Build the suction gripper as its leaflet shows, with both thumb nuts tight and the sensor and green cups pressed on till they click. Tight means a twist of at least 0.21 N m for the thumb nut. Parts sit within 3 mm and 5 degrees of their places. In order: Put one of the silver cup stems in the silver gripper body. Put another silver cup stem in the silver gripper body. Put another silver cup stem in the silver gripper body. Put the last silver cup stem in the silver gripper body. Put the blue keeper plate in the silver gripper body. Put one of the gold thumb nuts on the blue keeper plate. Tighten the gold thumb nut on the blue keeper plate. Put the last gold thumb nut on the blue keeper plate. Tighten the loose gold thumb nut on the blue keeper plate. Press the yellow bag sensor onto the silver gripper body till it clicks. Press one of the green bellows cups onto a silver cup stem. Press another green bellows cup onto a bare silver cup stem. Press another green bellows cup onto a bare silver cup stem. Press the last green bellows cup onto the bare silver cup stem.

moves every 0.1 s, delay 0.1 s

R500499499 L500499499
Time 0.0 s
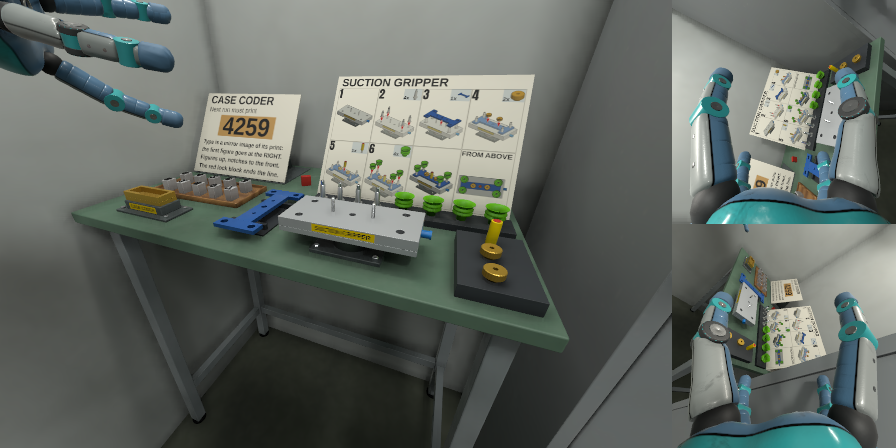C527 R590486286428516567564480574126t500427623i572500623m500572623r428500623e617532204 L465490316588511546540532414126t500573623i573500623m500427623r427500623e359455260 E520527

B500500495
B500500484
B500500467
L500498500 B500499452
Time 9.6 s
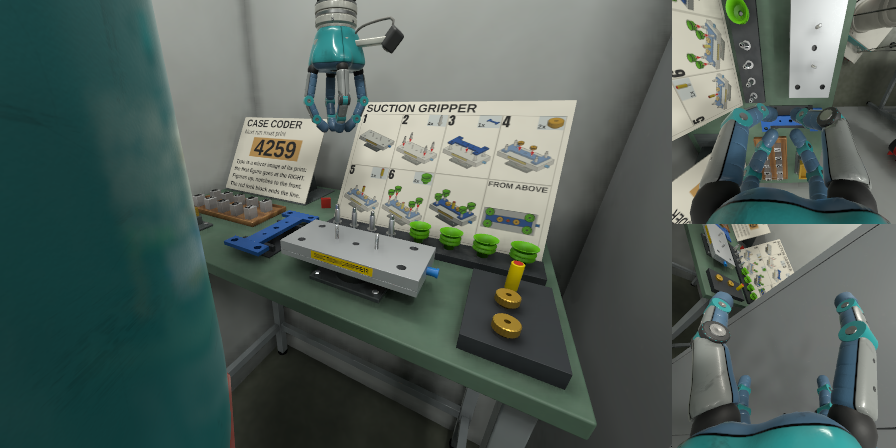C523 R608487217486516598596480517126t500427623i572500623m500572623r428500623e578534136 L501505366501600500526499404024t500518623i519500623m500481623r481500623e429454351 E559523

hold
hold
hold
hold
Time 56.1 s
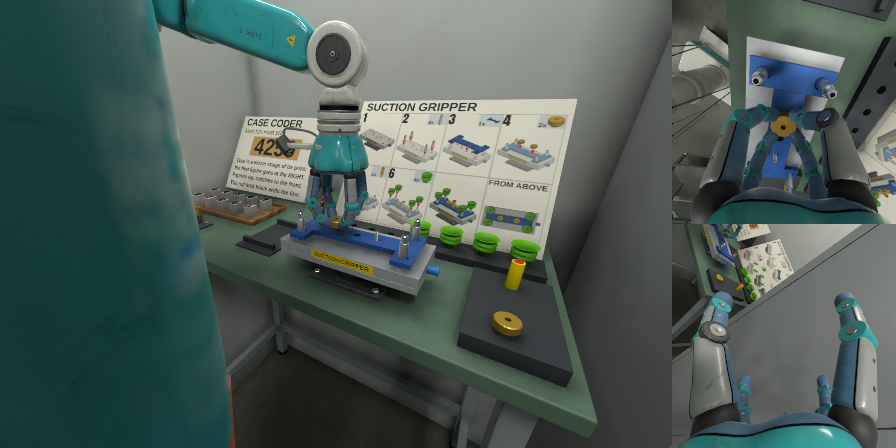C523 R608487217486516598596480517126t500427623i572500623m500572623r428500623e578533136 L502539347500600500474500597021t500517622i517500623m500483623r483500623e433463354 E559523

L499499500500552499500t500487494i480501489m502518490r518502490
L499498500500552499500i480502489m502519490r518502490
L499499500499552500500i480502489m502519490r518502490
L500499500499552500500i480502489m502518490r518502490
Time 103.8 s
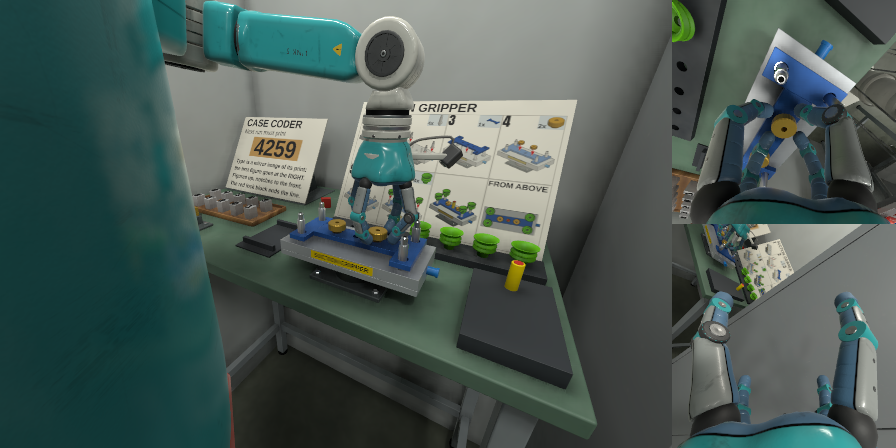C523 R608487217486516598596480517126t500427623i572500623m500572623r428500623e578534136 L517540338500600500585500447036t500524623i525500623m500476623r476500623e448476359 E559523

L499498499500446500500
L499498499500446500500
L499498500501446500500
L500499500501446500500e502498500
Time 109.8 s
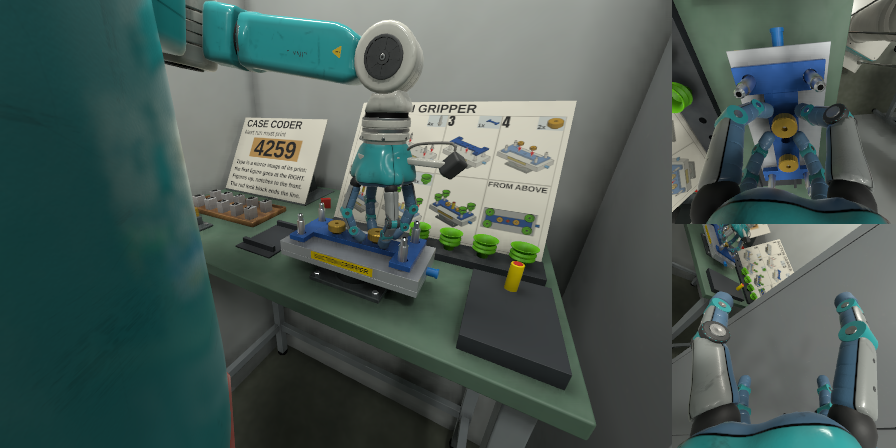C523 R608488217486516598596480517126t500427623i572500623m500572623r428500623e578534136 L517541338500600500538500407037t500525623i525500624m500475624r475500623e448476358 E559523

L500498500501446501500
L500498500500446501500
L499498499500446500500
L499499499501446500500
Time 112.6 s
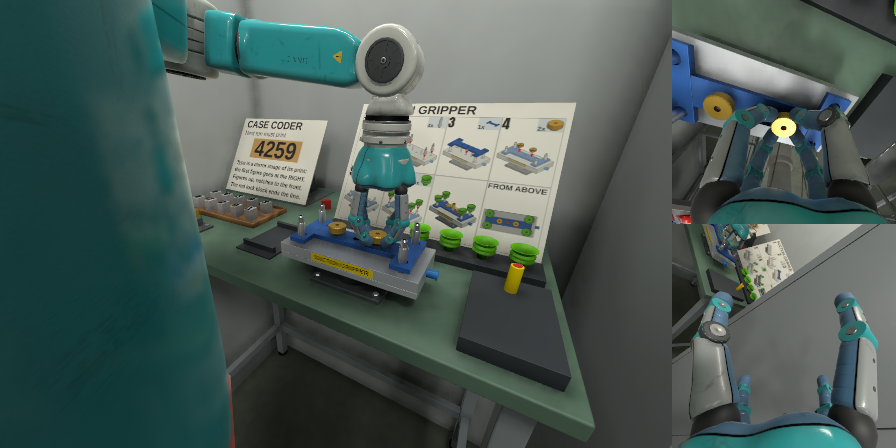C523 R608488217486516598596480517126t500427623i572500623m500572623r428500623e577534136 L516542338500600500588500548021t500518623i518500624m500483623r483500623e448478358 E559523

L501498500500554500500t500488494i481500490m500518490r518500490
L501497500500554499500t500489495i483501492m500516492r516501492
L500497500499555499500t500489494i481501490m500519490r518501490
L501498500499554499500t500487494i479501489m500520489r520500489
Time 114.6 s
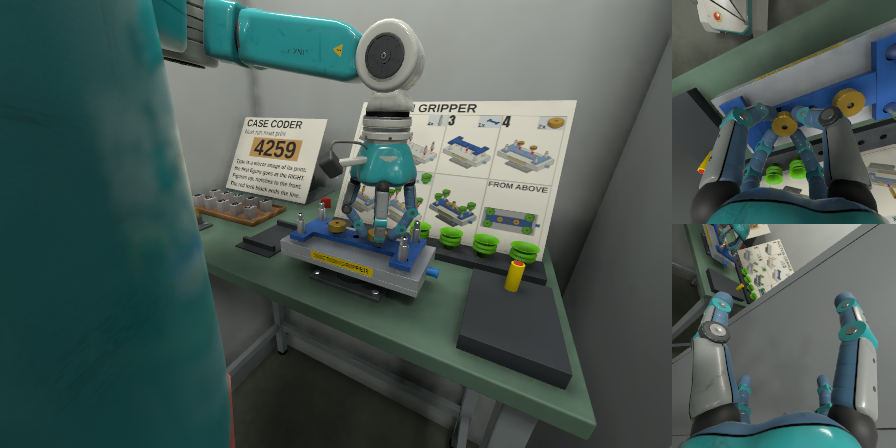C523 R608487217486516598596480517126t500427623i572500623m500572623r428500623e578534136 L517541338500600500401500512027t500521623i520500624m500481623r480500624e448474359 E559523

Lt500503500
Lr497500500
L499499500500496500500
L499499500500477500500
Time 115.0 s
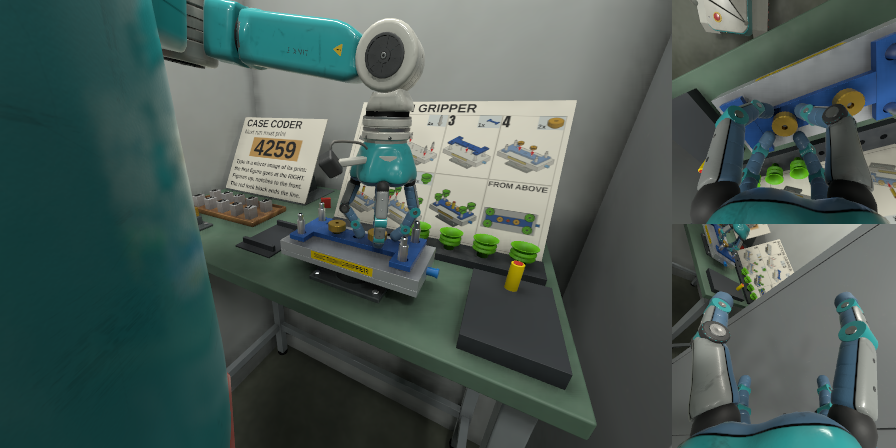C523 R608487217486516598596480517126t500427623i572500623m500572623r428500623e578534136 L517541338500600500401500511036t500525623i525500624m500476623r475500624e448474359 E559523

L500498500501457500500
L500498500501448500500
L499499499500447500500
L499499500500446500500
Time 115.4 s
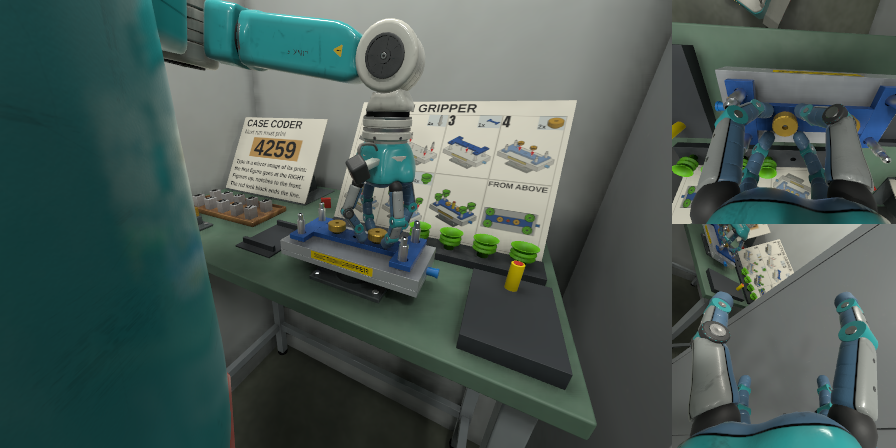C523 R608487217486516598596480517126t500427623i572500623m500572623r428500623e578534136 L517541338500600500413500450036t500525623i525500624m500475623r475500624e448475359 E559523

L499498500501446500500
L499498500501445500500e501498500
L499499499500446500500
L500498499500446500500
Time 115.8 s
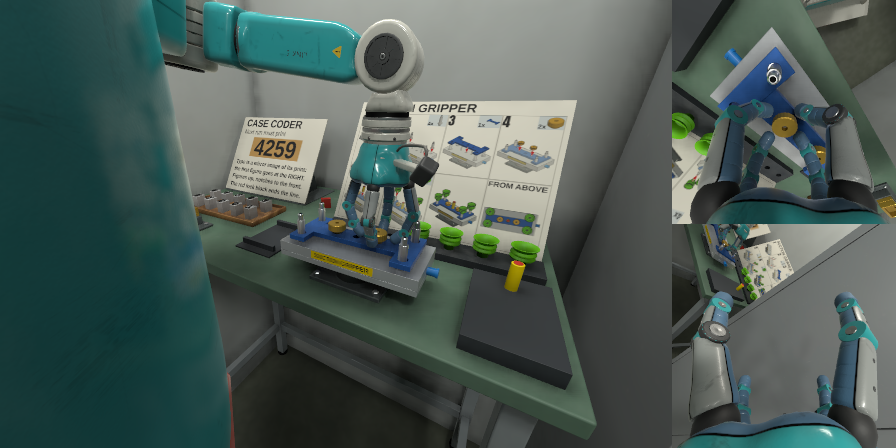C523 R608487217486516598596480517126t500427623i572500623m500572623r428500623e578534136 L517541338500600500478500403036t500525623i525500624m500475623r475500624e448475359 E559523

L500498500500446500500
L499498500500446500500
L499499500500446501500
L499498500501446501500
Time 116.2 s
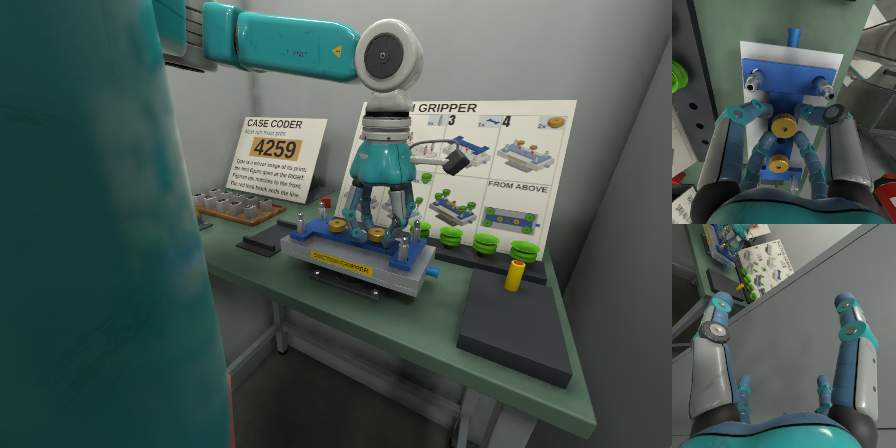C523 R608487217486516598596480517126t500427623i572500623m500572623r428500623e578534136 L517541338500600500555500417036t500525623i525500624m500475623r475500624e448476359 E559523

L500498500501445500500
L500498499501445500500e501500500
L499499499500446500500
L500498499500446500500
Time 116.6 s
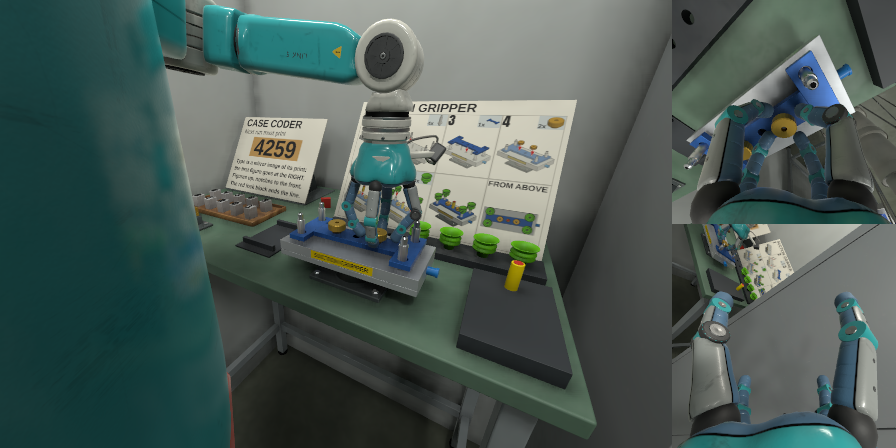C523 R608487217486516598596480517126t500427623i572500623m500572623r428500623e578534136 L517541338500600500599500484036t500525623i525500624m500475623r475500624e448476358 E559523

L500498500501446500500
L499499500501446501500
L499499499500446500500
L500498499500446500500e501498500
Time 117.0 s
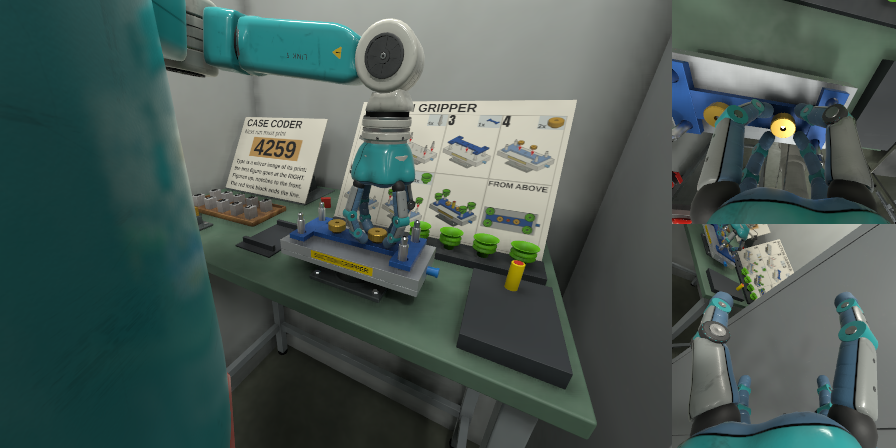C523 R608487217486516598596480517126t500427623i572500623m500572623r428500623e578534136 L517541338500600500585500553036t500525623i525500624m500475623r475500624e448477358 E559523

L499498500500446500500
L500498500501446500500
L499498500501447501500t500495500i494500500m500505500r505500500
L499498500500446501500m500506500r506500500
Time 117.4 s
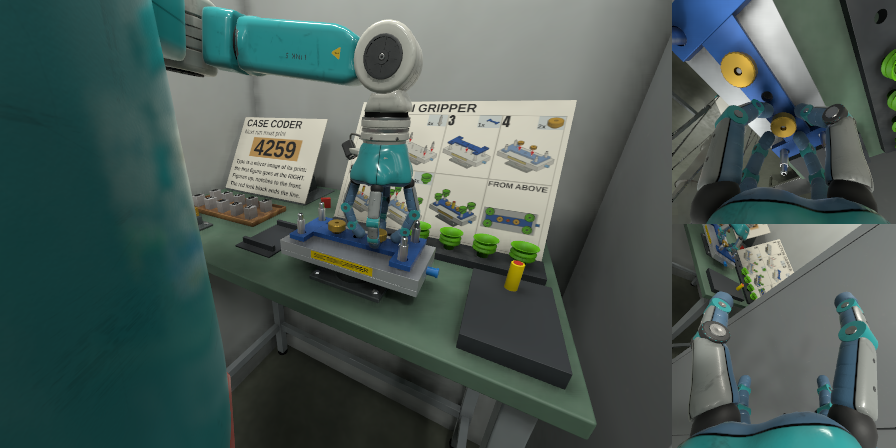C523 R608487217486516598596480517126t500427623i572500623m500572623r428500623e578534136 L517541338500600500519500598036t500525623i525500624m500475623r475500624e447477358 E559523

L500499499500446500500t500495500i493500500m500506500r506500500
L500499499500446500500t500495499i493500499m500506499r507500499
L500498500500454500500t500498500i498500499m500506499r507500499
L500498500500490500500t500500499m500506500r502500500
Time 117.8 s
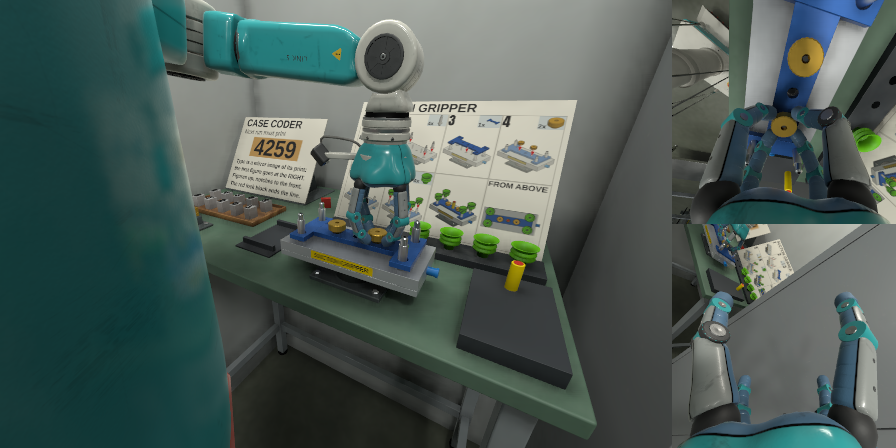C523 R608487217486516598596480517126t500427623i572500623m500572623r428500623e578534136 L517541338500600500435500576024t500519623i519500624m500482623r482500624e447479358 E559523

L500498499500529500500t500491496i485500493m500513494r513500494
L499498499500547500500t500483492i474500486m500522487r522500487
L499498500500552500500t500481490i472500484m500524484r525500484e501496500
L499498500500552499500t500483491i474500485m500523485r524500485
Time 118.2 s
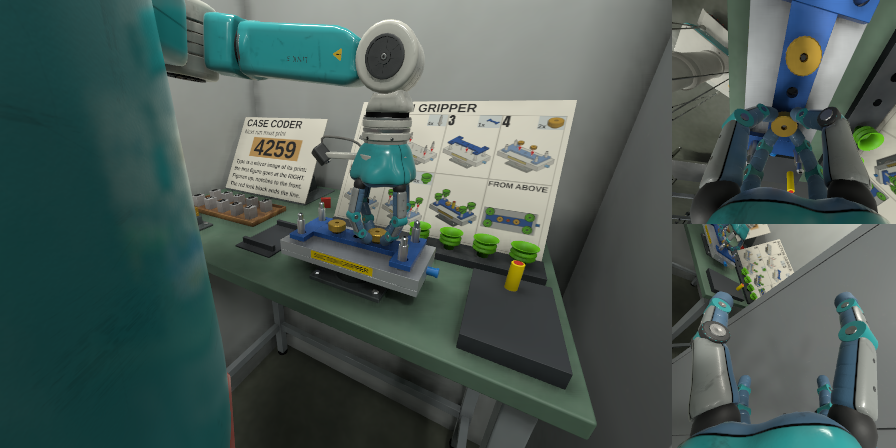C523 R608487217486516598596480517126t500427623i572500623m500572623r428500623e578534136 L517541338500600500462500592021t500518623i518500623m500484623r483500623e448479358 E559523

L500498500500551499500
L500497500500551500500
L500497500500552500500
L500497500499552499500t500482490i473500483m500525484r525500484
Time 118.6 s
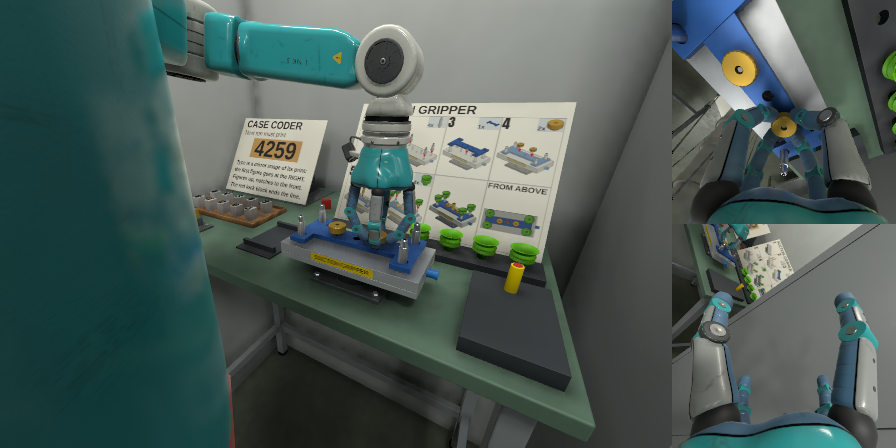C523 R608488217486516598596480517126t500427623i572500623m500572623r428500623e577534136 L517542338500600500546500589020t500518623i517500623m500484623r484500623e448478358 E559523

L500497500499551499500t500480488i470500480m500528481r528500481
L500497500500551500500t500478486i467500477m500530478r530500478
L500497500500551500500t500480488i469500479m500529480r529500480e500495501
L501497500499552499500t500479487i468500478m500530478r530500478
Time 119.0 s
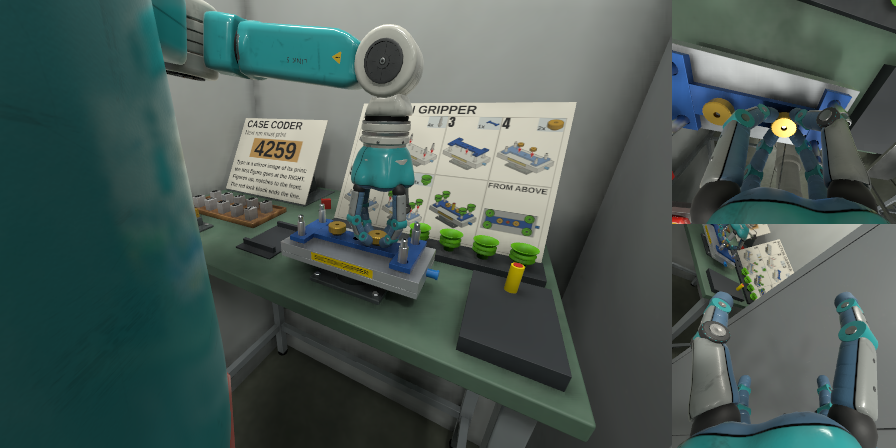C523 R608488217486516598596480517126t500427623i572500623m500572623r428500623e578534136 L516542338500600500595500531020t500517622i517500623m500484623r484500623e448477358 E559523

L501497500499551499500t500478486i467500476m500532476r532500477
L501497500500551499500
L501497500500552499500
L501497500499552500500
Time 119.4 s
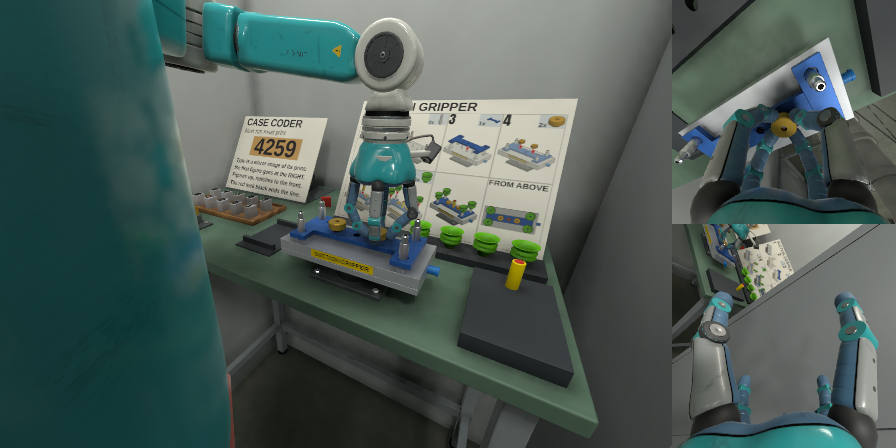C523 R608487217486516598596480517126t500427623i572500623m500572623r428500623e578533136 L516541338500600500593500464020t500517622i517500623m500484623r484500623e448476358 E559523

L501497500499551500500
L501497499499551499500e501495500
L501497499499551499500
L501497499500552499500
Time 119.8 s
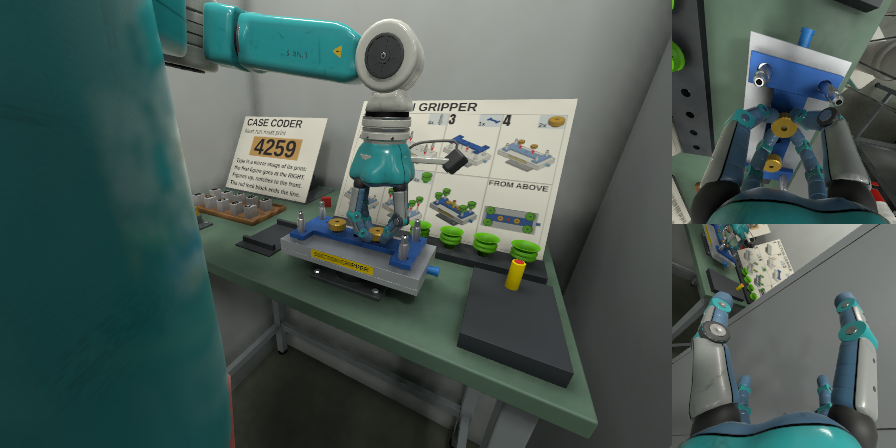C523 R608487217486516598596480517126t500427623i572500623m500572623r428500623e578534136 L516541338500600500542500409020t500517622i517500623m500484623r484500623e448475358 E559523

L501497499500552499500
L501497499499552500500
L501497499499548500500
L500497499500531500500
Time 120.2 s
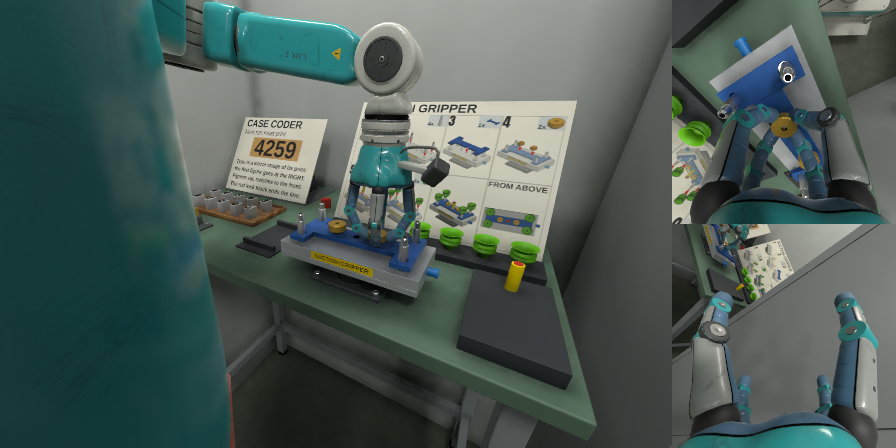C523 R608488217486516598596480517126t500427623i572500623m500572623r428500623e578534136 L516542338500600500467500406020t500517622i517500623m500484623r484500623e448475358 E559523

L500497499500512500500
hold
hold
Lt500483491i474500485m500525484r526500484
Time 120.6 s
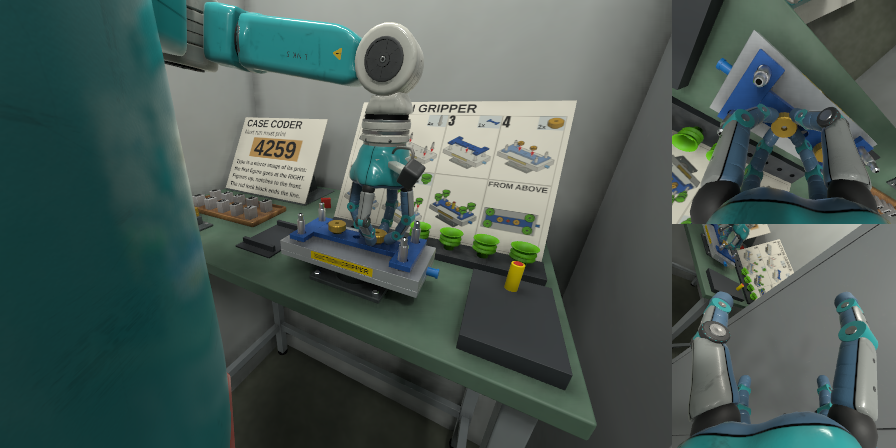C523 R608488217486516598596480517126t500427623i572500623m500572623r428500623e578534136 L516542338500600500443500418020t500517622i517500623m500484623r484500623e448475358 E559523

Lt500494497i490500496m500509496r510500496
Lt500501500i501500500m500499500r499500500
L500497499t500502500i502500500m500498500r498500500
Lt500503500i503500500m500497500r498500500
Lt500504499i504500499m500497499r497500499
Lt500505500i505500500m500494500r495500499
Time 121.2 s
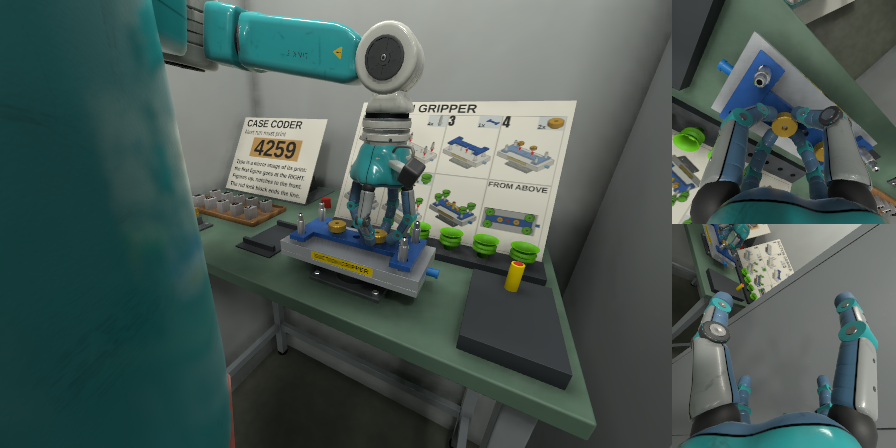C523 R608488217486516598596480517126t500427623i572500623m500572623r428500623e578534136 L517541338500600500442500418027t500521623i520500623m500481623r480500624e448475359 E559523

Lt500503500m500495500r495500499
L499496500t500497501i499500500m500500501r501500500
L499485500500496500500t500496499i493500498m500508498r508500498
L500473499500492500500t500498500i497500500m500503500r502500500
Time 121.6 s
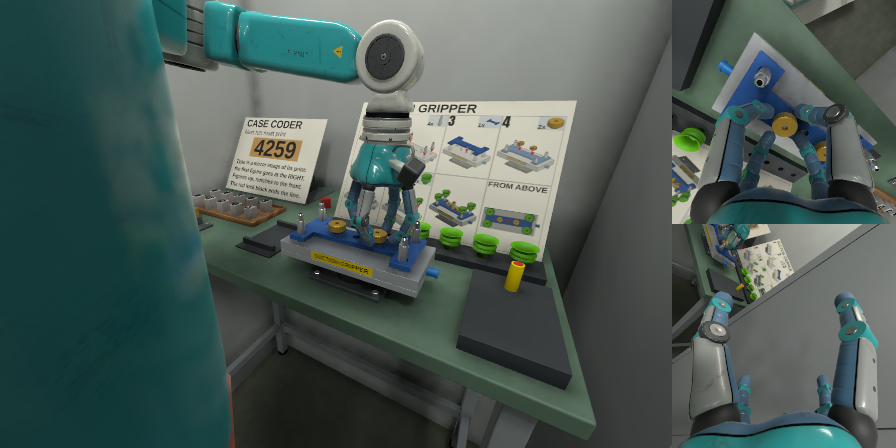C523 R608488217486516598596480517126t500427623i572500623m500572623r428500623e578534136 L517541338500600500442500418034t500524623i523500623m500476623r476500623e448475359 E559523

L503466498500488500500t500495498i492500497m500508496r507500497
L508465498500485500500t500489496i485500493m500515493r514500494
L522471495500483500500t500499500i498500500m500502500r502500500
L537479491500483500500t500504502i507500503m500493503r494500503
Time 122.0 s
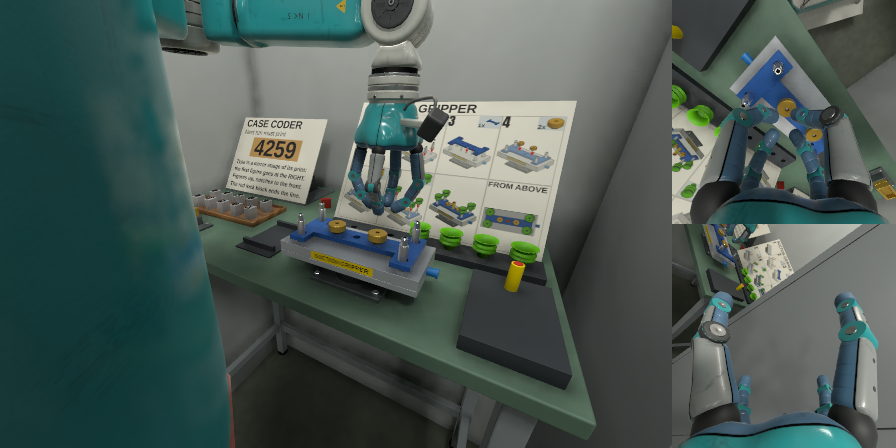C523 R608488217486516598596480517126t500427623i572500623m500572623r428500623e578534136 L520526338500600500460500408012t500515620i511500619m500489619r488500619e452470359 E559523

L545490489500483500500e548507499
L547499488500483500500
L545505488501483500500
L545510489501482500500
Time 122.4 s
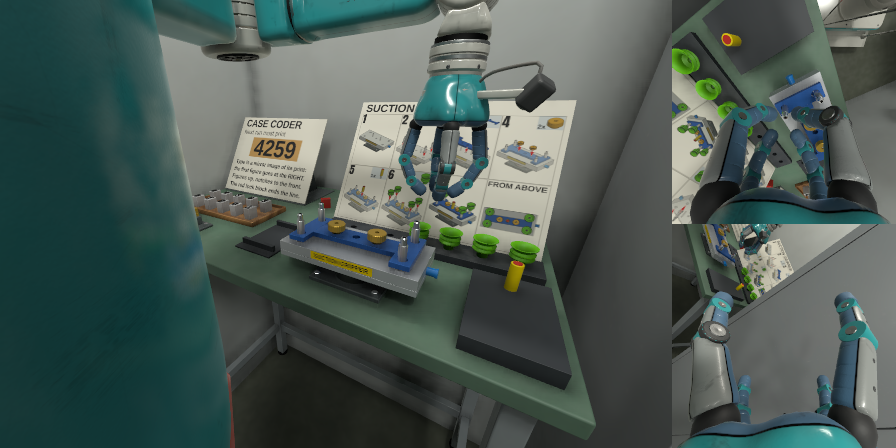C523 R608488217486516598596480517126t500427623i572500623m500572623r428500623e578534136 L539524333500600500485500401027t500520623i520500623m500480623r480500623e474474357 E559523

L543515489501483500500
L540520490500483499500
L531524492500484499500
L522525494501487499500
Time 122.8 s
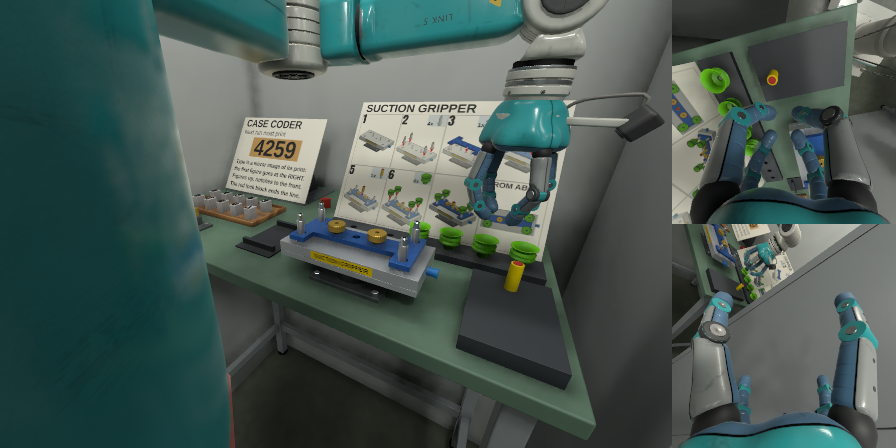C523 R608488217486516598596480517126t500427623i572500623m500572623r428500623e578534136 L558532329500600500512500401028t500521623i521500623m500479623r479500623e490481352 E559523

L513522496501490499500
L505516498500492499500
L501508500
L500501500500499500500
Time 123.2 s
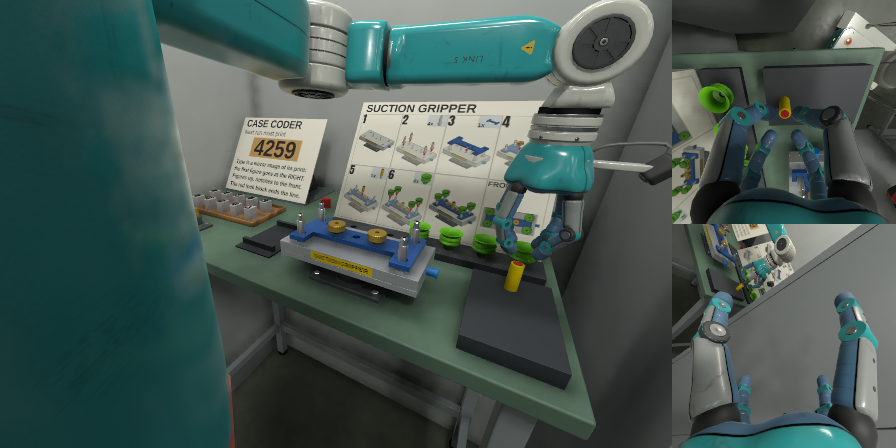C523 R608488217486516598596480517126t500427623i572500623m500572623r428500623e578534136 L563541328500600500526500404028t500521623i521500623m500479623r479500623e494485350 E559523

hold
hold
hold
hold
hold
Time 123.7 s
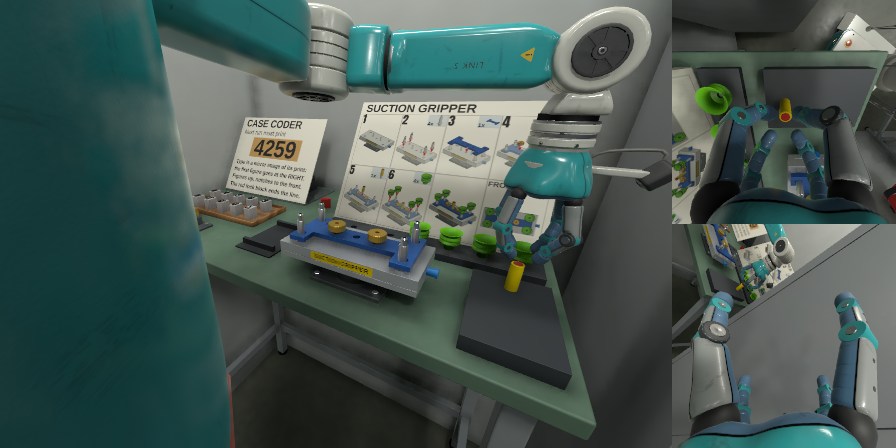C523 R608488217486516598596480517126t500427623i572500623m500572623r428500623e578534136 L563541328500600500526500404028t500521623i521500623m500479623r479500623e494485349 E559523

L499497500
hold
hold
hold
L498505499
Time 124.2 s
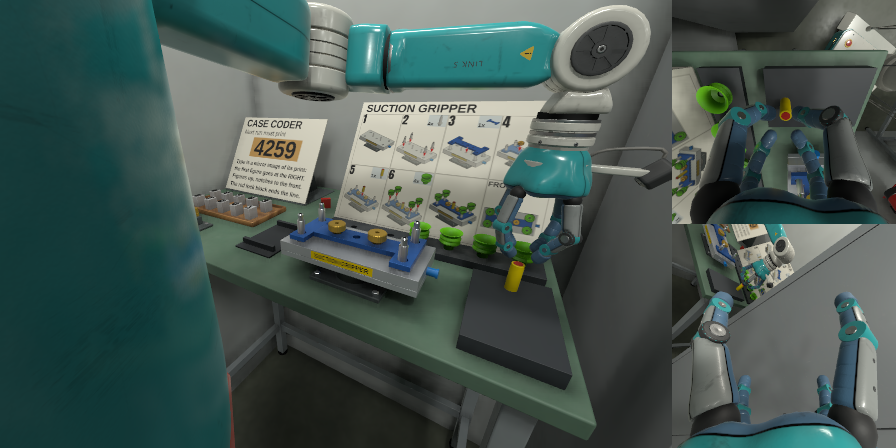C523 R608488217486516598596480517126t500427623i572500623m500572623r428500623e578534136 L563541328500600500526500404028t500521623i521500623m500479623r479500623e494485350 E559523

L497512499
L497512499
L498509500t500496500i496500500m500504500r504500500
L499507500i495500500r505500500
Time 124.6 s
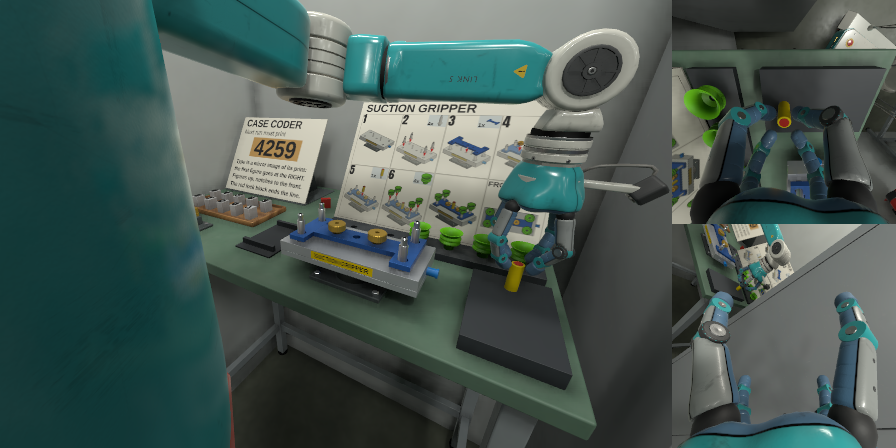C523 R608488217486516598596480517126t500427623i572500623m500572623r428500623e578534136 L562546328500600500526500404027t500520623i520500623m500480623r480500623e493488349 E559523

L499506499t500495500i495500500m500505500r505500500
L499503499t500495500i495500500m500505500r505500500
Lt500496500i495500500m500505500r505500500
Lt500495500i495500500m500505500r505500500
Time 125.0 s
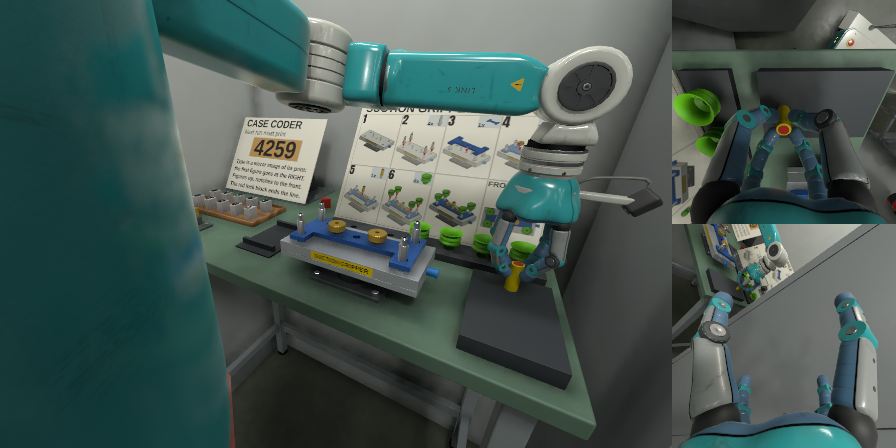C523 R608488217486516598596480517126t500427623i572500623m500572623r428500623e578534136 L562549328500600500526500404016t500514623i515500623m500485623r485500623e493489349 E559523

Lt500495500i494500500m500505500r506500500
L499496500t500499500i497500499m500502499r502500499
L499485500t500491495i485500492m500514492r514500492
L499472500t500483489i475500482m500525483r525500483
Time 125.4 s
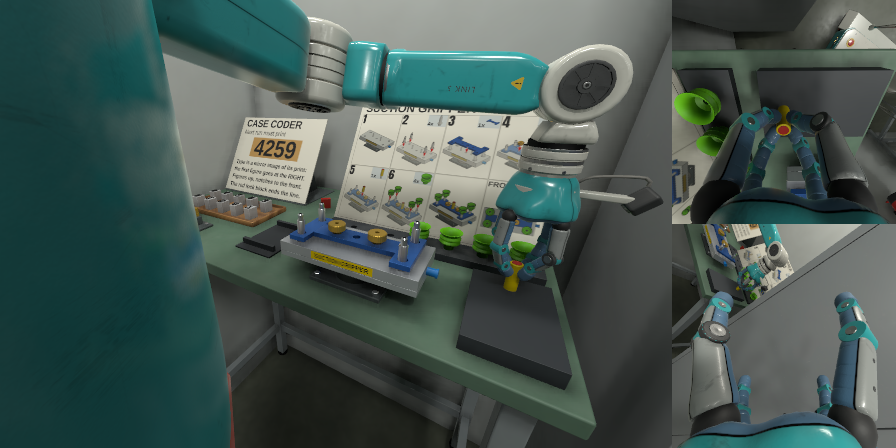C523 R608488217486516598596480517126t500427623i572500623m500572623r428500623e578534136 L562546328500600500526500404012t500512624i513500624m500487623r488500624e493488349 E559523

L498462501t500479485i469500476m500530477r530500476
L493458501m500529478r529500477
L484456504r529500478
L474458507
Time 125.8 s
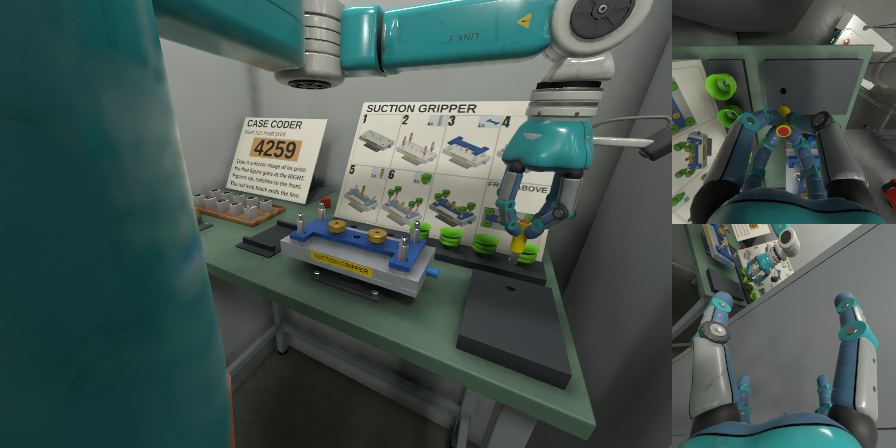C523 R608488217486516598596480517126t500427623i572500623m500572623r428500623e578534136 L559529329500600500526500404010t500511622i512500623m500488622r489500622e490479352 E559523

L465465510t500482488i473500480m500526481r526500481
L460472511t500484490i476500483m500523484r523500484
L455478512t500482488i473500480m500526481r526500481
L453484513t500480487i471500478m500528479r529500479
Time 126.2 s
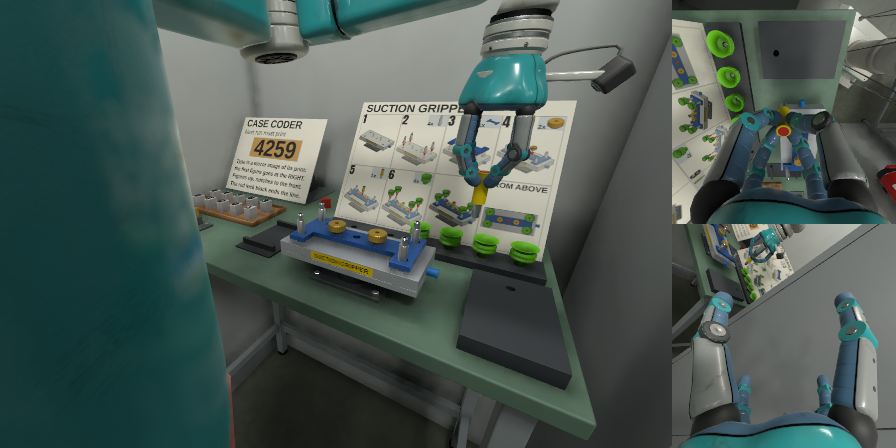C523 R608488217486516598596480518126t500427623i572500623m500572623r428500623e578534136 L542517333500600500526500404010t500511622i512500623m500488622r489500623e474472357 E559523

L452491514
L452498514t500483489i473500481m500525483r526500482
L453506513t500486492i478500486m500521487r521500487
L456513512
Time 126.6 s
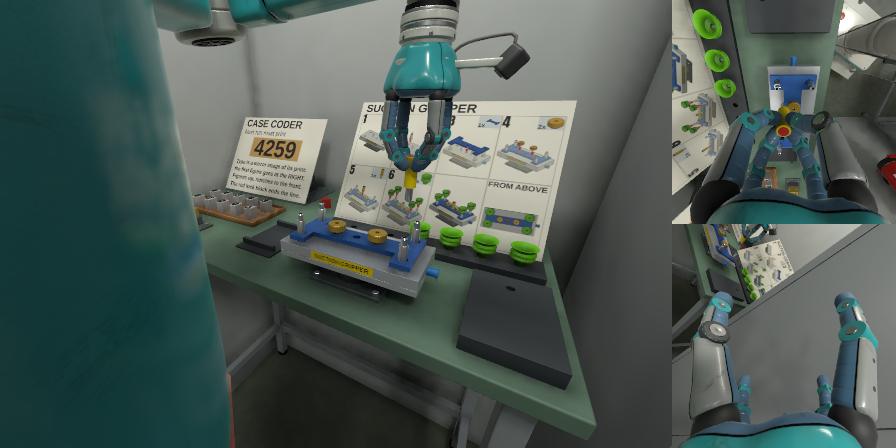C523 R608488217486516598596480518126t500427623i572500623m500572623r428500623e578534136 L524516339501600501526500403010t500511622i512500623m500488622r489500623e457468359 E559523

L464522509
L476526506499500500500t500486491
L487524504
L494518502
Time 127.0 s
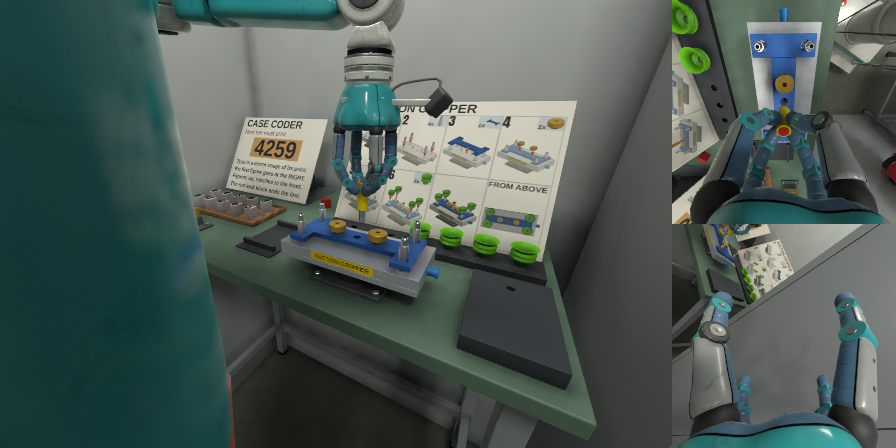C523 R608488217486516598596480518126t500427623i572500623m500572623r428500623e578534136 L510526342500600500526500403010t500512623i512500623m500488622r489500623e440465356 E559523

L498509500
hold
hold
hold
L499500500
